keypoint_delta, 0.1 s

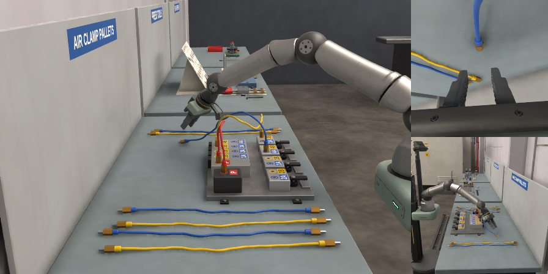R -77 470 1664, -51 77 39, -60 0 -80, 32. Base. Camera 552, -1 30 95, 100 2 0

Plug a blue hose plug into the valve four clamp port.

R500500500500501500500500499 B500500500
